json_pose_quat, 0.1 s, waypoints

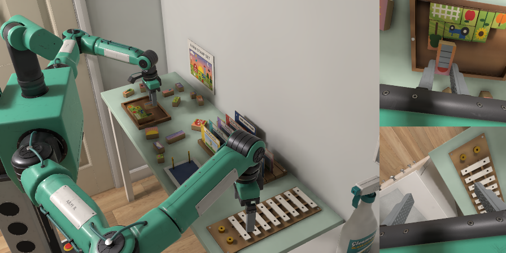R 600 -399 221, 0 0 -100, 0 100 0, 110. L 408 467 80, 0 0 -100, -27 96 0, 26. Base. Camera 393 -1112 1004, 9 82 -57, 99 -15 -6
{"right": {"position": [0.600, -0.399, 0.221], "rotation": [0.001, 0.000, -1.000, 0.000], "gripper": 0.110}, "left": {"position": [0.408, 0.467, 0.080], "rotation": [0.000, -0.136, 0.991, 0.000], "gripper": 0.026}, "base": [0.000, 0.000, 0.000]}

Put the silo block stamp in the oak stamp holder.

{"right": {"position": [0.601, -0.400, 0.220]}, "left": {"position": [0.407, 0.479, 0.075], "rotation": [0.003, -0.158, 0.987, 0.001], "gripper": 0.016}}
